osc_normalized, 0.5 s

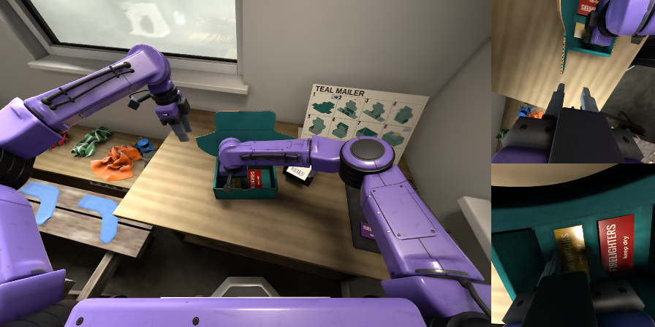R 519 42 22, 17 0 -99, 1 -100 0, 48. L 559 196 239, -1 -13 -99, -100 0 1, 33. Base. Head 0 52. Camera 125 0 635, 62 0 -79, 0 -100 0

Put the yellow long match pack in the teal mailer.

[-0.006, 0.001, -0.002, 0.000, -0.013, 0.001, -0.35, 0.000, 0.000, 0.000, 0.000, 0.000, 0.000, 0.29, 0.000, 0.000, 0.000, 0.000, 0.000]
